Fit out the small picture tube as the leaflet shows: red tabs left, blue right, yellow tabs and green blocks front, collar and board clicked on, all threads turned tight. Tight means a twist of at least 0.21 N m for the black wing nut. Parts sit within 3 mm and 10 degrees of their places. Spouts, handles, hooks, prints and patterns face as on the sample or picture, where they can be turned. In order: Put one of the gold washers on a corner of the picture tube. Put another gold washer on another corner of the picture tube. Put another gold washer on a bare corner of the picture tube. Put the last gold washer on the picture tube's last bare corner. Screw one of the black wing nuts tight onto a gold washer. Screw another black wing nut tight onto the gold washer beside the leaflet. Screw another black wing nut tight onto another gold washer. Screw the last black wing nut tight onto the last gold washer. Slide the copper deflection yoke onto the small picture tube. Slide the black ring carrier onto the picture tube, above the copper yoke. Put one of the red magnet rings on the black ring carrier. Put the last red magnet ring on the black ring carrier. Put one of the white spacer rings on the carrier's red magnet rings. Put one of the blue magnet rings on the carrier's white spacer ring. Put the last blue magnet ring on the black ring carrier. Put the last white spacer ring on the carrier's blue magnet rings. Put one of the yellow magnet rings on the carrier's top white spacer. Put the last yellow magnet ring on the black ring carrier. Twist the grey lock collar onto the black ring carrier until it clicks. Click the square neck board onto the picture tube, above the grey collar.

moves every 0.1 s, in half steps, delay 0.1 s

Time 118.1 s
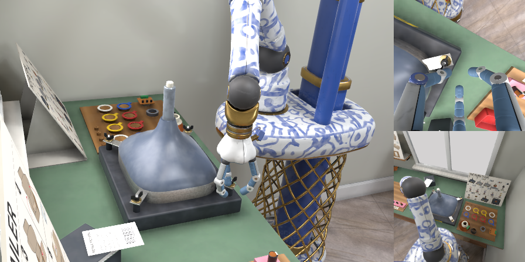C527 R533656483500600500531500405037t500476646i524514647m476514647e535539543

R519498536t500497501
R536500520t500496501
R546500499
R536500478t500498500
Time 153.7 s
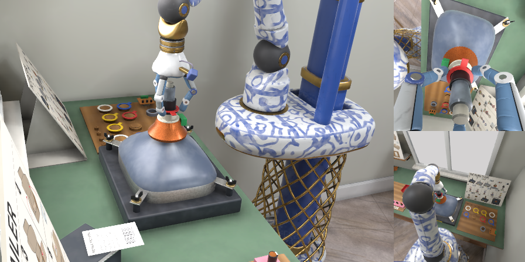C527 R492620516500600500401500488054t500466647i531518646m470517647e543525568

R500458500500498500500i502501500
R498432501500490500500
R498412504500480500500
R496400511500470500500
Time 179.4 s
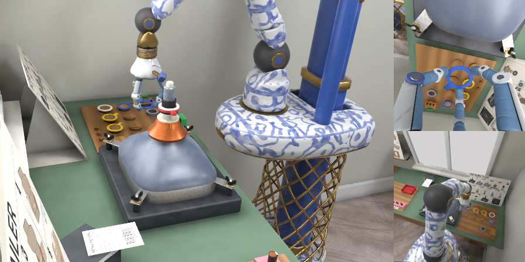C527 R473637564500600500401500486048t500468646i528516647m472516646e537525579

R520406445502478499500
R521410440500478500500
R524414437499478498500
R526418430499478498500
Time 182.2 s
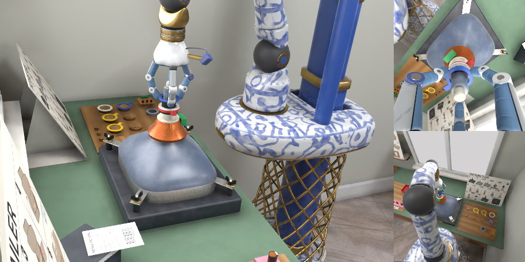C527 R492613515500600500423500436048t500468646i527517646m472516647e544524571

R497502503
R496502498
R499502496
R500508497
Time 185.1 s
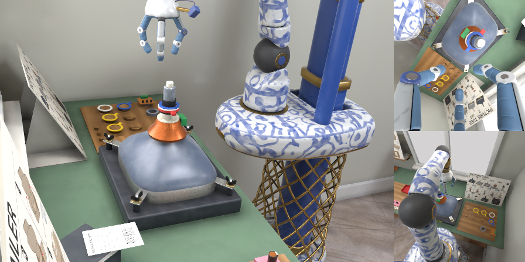C527 R482591539500600499414500448061t500461646i533519646m467519647e551521580

R462552593503512500500
R463558591501512502500
R465560590500512500500
R466562589500512500500
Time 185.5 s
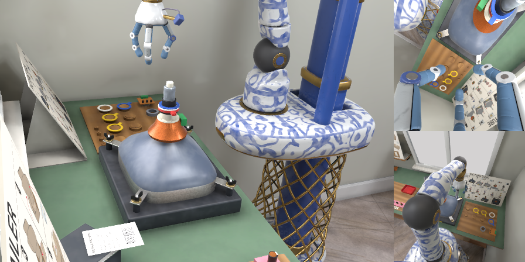C527 R474603559500600500410500456061t500461646i533519646m467519647e548522583

R465564587501512502500
R465566587501512502500
R467566583501512502500
R467566583501512502500
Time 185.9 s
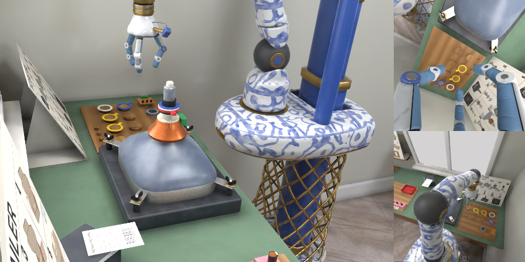C527 R467617577501600499406500465061t500461646i533519646m467519647e539524584

R467566583501512502500
R467568583501512502500
R467570583501512502500
R467572583501512502500
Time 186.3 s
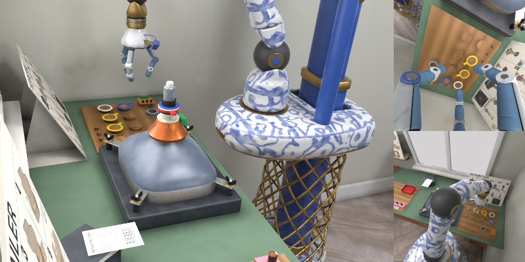C527 R460632595500600499404500473061t500461646i533519646m467519647e527529587

R467572580501512502500
R467572580501512502500
R469576579501512502500
R469578576501512502500
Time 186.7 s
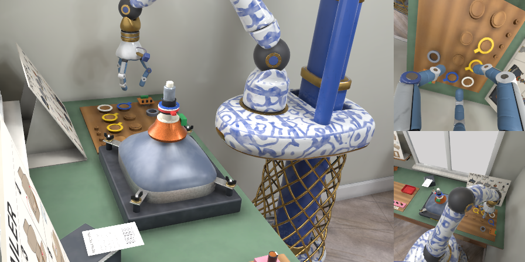C527 R453647613501600500402500482061t500461646i533519646m467519647e513539594

R473578568501512502500
R477580560501512502500
R483568539501510502500
R491550520501508502500
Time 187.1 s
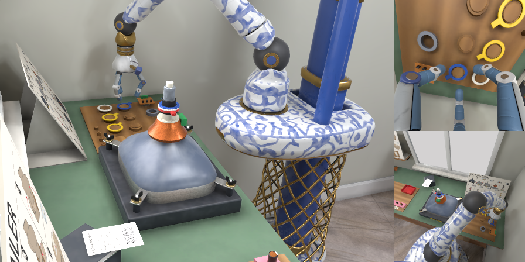C527 R448664627501600500400501490061t500461646i533519646m467519647e502550602

R497524505
R498508501
hold
R500498500500502500500
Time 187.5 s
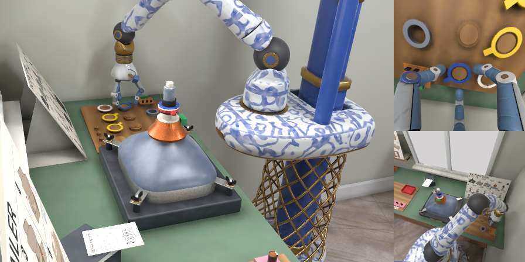C527 R447669628500600500400500493061t500461646i533519646m467519647e500553602

hold
hold
R500512500
R500524500t500502500i498499500m502498500
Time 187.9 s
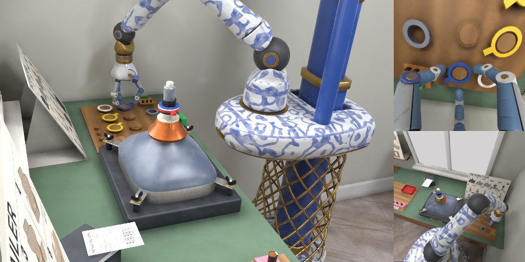C527 R447669628500600500400500494061t500461646i533519646m467519647e500553602

R500522500t500505500i496498500m504497500
R500512500
Rt500505500i496498500m504498500
R499502498t500505500i496498500m504498500
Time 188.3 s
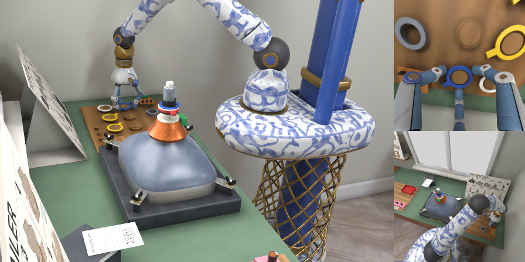C527 R447673628500600500400500494053t500466646i530517646m470517647e499555603

Rt500499500i500500501m501500500
R500498500t500502499i496498499m505498499
R500488500t500504499i494497498m506496498
R502474499500498500500i493496498
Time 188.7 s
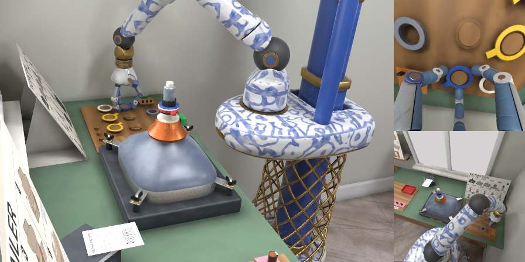C527 R446673628500600500400500494051t500467646i530517647m471517647e499554603

R502458496500496500500t500505499i494497498
R504442492500492500500
R508424478500486500500
R514408463499484498500i495497499
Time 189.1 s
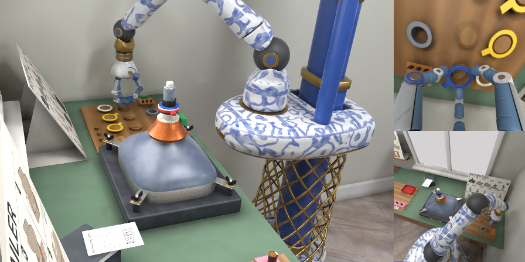C527 R447663627500600500401500489050t500467647i529517646m472516646e505547600

R520404448499482498500
R525410439500482500500
R527416429500484500500
R530422422499484498500
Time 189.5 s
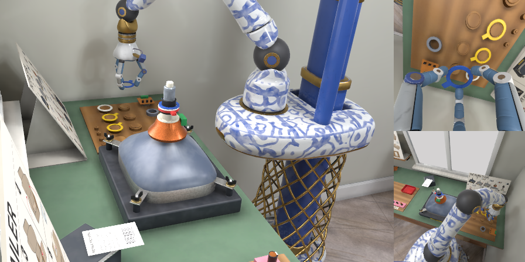C527 R452643616499600500403499476050t500467646i529517646m472516646e518535593

R531426418500482497500
R533430414500482497500
R534436411499482498500
R534438408499484498500
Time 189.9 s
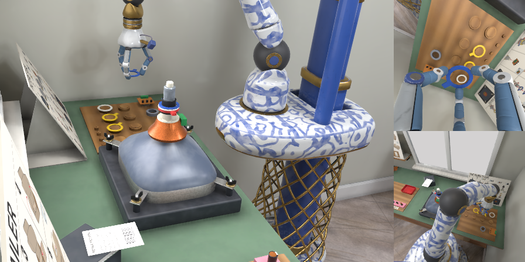C527 R459628598499600501407500465050t500467646i529517646m472516646e531527588

R537442406499484498500
R537446406499482498500
R537448406499482498500
R539450405499484498500
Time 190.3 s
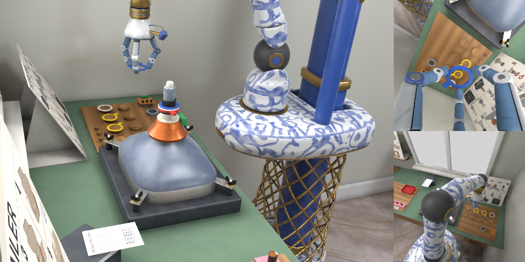C527 R467616579499600501412500453050t500467646i529517646m472516646e542523584

R539452402499482498500
R539454402499482498500
R539458402499482498500
R539460402499484498500
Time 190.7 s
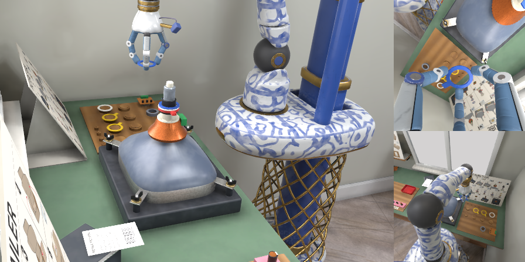C527 R475606558499600501418500442050t500467646i529517646m472516646e549522582

R539464399499484498500
R541468398499482498500
R542474399499482498500
R541480398499482498500
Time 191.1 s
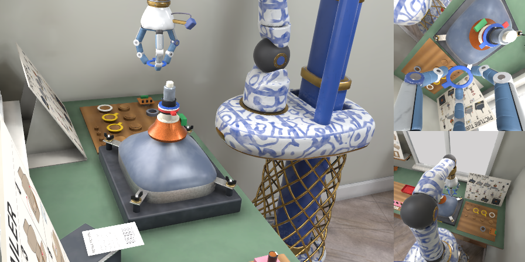C527 R483598536500600501427500432050t500467646i529517646m472516646e550522579

R537492406497484500500
R533504417497484500500
R524518444499486498500
R513524472499488498500
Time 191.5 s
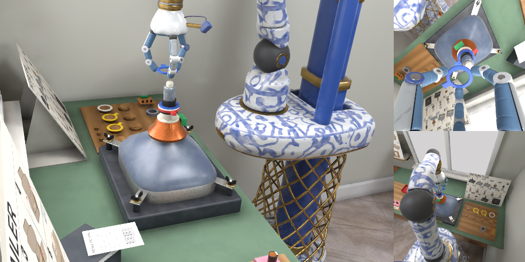C527 R491597517500600500435500424050t500467646i529517646m472516646e547523573

R504516492i495496499m506498499
hold
R500500500
hold
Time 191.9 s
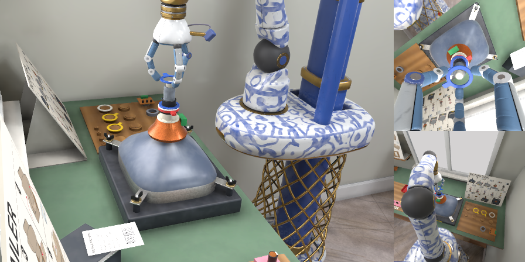C527 R492600515500600500438500421050t500467646i529516647m472517647e546523573

R500502500i494497498m504496498
R500512500500502500500
R498524501500504500500
R498542501500504500500
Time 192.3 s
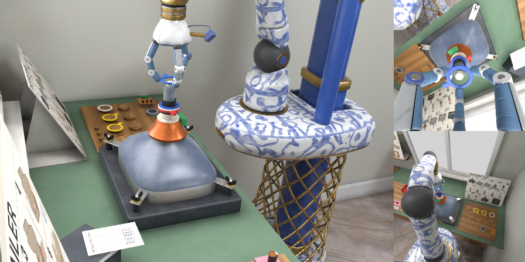C527 R492602515500600500437500422050t500467646i529516646m472516646e545524572

R498554501500504500500
R500546500500504500500
R500528500500504500500
R502514499
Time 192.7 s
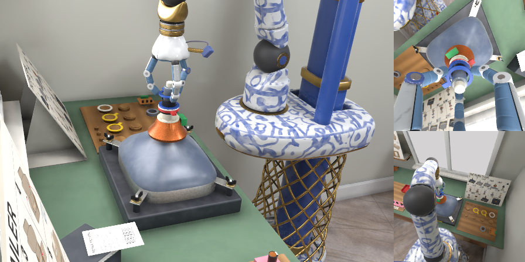C527 R492612515501600500435501424050t500467646i529516646m472516646e543524571

R502506499
R501502502
R501500504
R498502504
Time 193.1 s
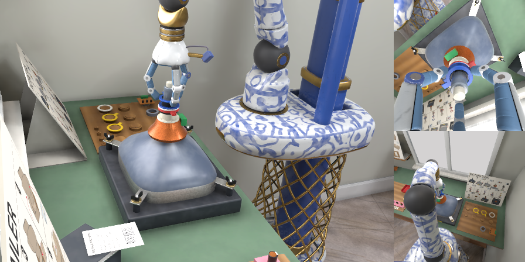C527 R492613515501600500435500424050t500467646i529516646m472516646e543524571

R496502501
R496502498
R499502496
R500506497
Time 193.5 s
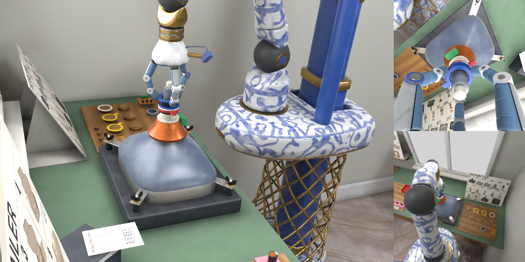C527 R491613515501600500435500424050t500467646i529516646m472516646e543525571

R503510500
R501514502
R501512502
hold
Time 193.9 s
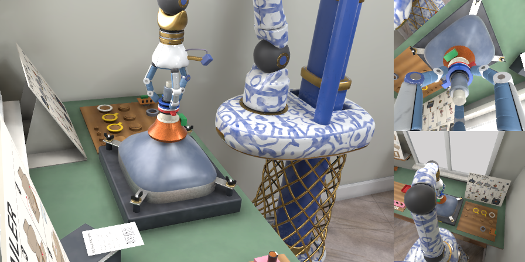C527 R492616515501600500435501424050t500467646i529516646m472516646e542525570

hold
R500500500
hold
Rt500504499i496498499m503498500
Rt500501500i499499500m501499500
R500498500500498500500t500499500i501500500m499500500
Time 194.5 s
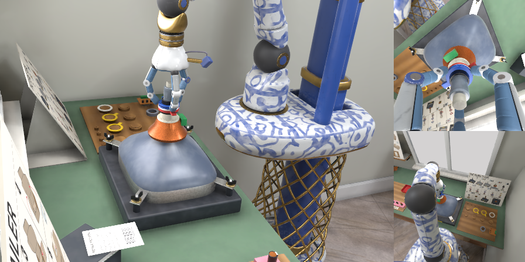C527 R492616515501600500435500424050t500467646i529516646m471516646e542525570

Rt500498500i501501500m499500500
Rt500498500i502501500m499501500
Rt500498500i502501500m498501500
R500498500t500497500i503502500m497502500
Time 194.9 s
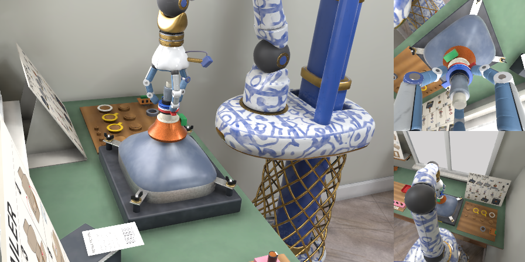C527 R492616515501600500435500424054t500465647i531517647m470517647e542525570

R500480500t500497500
R498458501m498502500
R498434504500502500500
R496414508
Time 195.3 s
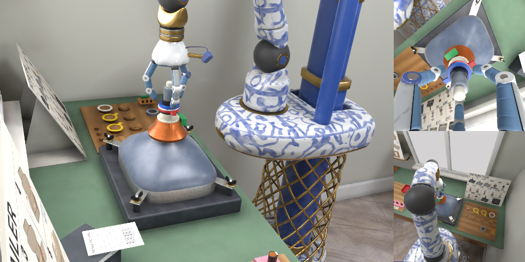C527 R492610515500600500435500424060t500462647i533519647m467519647e544524572

R489408519500504500500
R481416531500506500500
R471438547500506500500
R464466560500506500500
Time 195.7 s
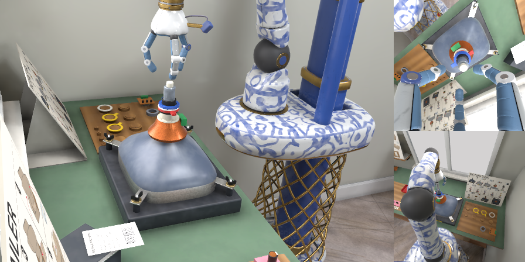C527 R489592520500600500433500426061t500462647i533519647m467519647e548523575

R455496575502506499500
R448520588503508500500
R449540590501508502500
R451548589501506502500
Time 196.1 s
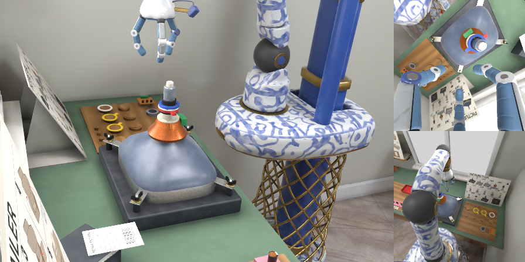C527 R479592537500600500429500430061t500462647i533519647m467519647e547522579

R451556586500506500500
R451562583500506500500
R454562580501506502500
R456564579501506502500
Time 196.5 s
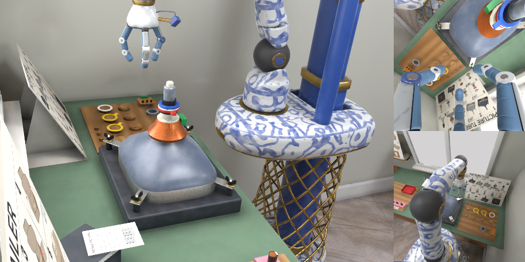C527 R469605555501600499426500433061t500462647i533519647m467519647e541524581

R455566578501506502500
R455568578501506502500
R455568578501506502500
R456570576501506502500
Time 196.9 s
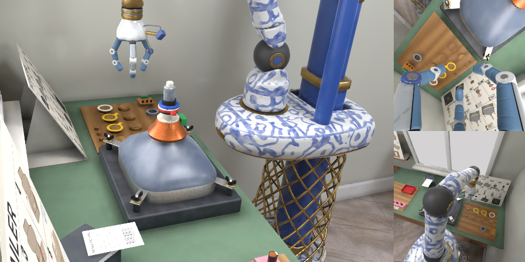C527 R459619572501600500423500436061t500462647i533519647m467519647e531527583

R458570575501506502500
R458570575501506502500
R456568576501508502500
R456570576
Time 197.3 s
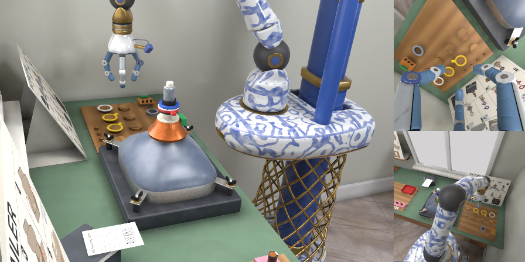C527 R450634588501600500420501440061t500462647i533519647m467519647e518534587

R457572574500506503500
R458570572500506503500
R457572574501506502500
R457572574501506502500
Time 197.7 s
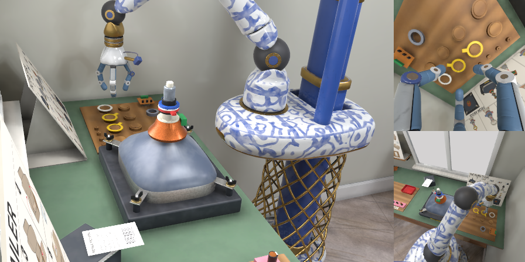C527 R441650604501600500418500443061t500462647i533519647m467519647e505545594

R457572571501506502500
R462568567500506503500
R471558549500506503500
R481542531501504502500
